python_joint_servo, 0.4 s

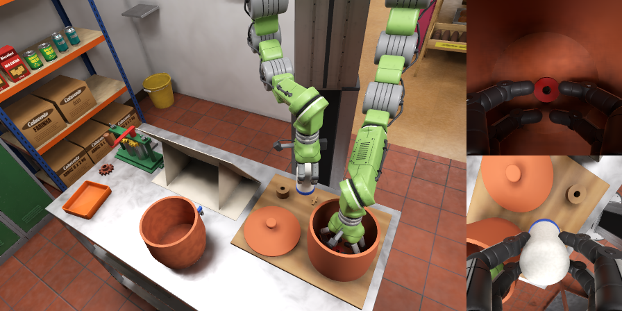R joints -21 -24 81 55 122 146 -46, 446 -55 218, 0 0 -100, -99 -17 0, 32, tips 19 -23 146, 18 25 146, -18 25 146, -18 -25 146. L joints -15 14 36 33 155 92 -136, 580 58 38, 9 -6 -99, -54 -84 0, 25, tips 19 23 131, 18 -19 131, -18 -9 130, -18 14 130. Torso joints 841. Base. Camera 1069 -49 936, -67 -24 -70, -20 97 -14
right.servo_j([-0.372, -0.416, 1.406, 0.959, 2.128, 2.541, -0.809])
right.gripper.move(0.032)
right.move_thumb(0.019, -0.023, 0.146)
right.move_index(0.018, 0.025, 0.146)
right.move_middle(-0.018, 0.025, 0.146)
right.move_ring(-0.018, -0.025, 0.146)
left.servo_j([-0.257, 0.243, 0.626, 0.576, 2.702, 1.598, -2.365])
left.gripper.move(0.025)
left.move_thumb(0.019, 0.023, 0.131)
left.move_index(0.018, -0.019, 0.131)
left.move_middle(-0.018, -0.009, 0.130)
left.move_ring(-0.018, 0.014, 0.130)
torso.move(0.841)
base.move(0.000, 0.000, 0.000)

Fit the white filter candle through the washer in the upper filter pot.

right.servo_j([-0.372, -0.415, 1.407, 0.957, 2.127, 2.542, -0.810])
right.gripper.move(0.018)
right.move_thumb(0.019, 0.007, 0.131)
right.move_index(0.018, -0.017, 0.123)
right.move_middle(-0.018, -0.017, 0.122)
right.move_ring(-0.018, 0.017, 0.123)
left.servo_j([-0.253, 0.091, 0.929, 0.674, 2.547, 1.941, -2.511])
left.gripper.move(0.037)
left.move_thumb(0.019, 0.027, 0.132)
left.move_index(0.018, -0.026, 0.131)
left.move_middle(-0.018, -0.026, 0.131)
left.move_ring(-0.018, 0.025, 0.131)
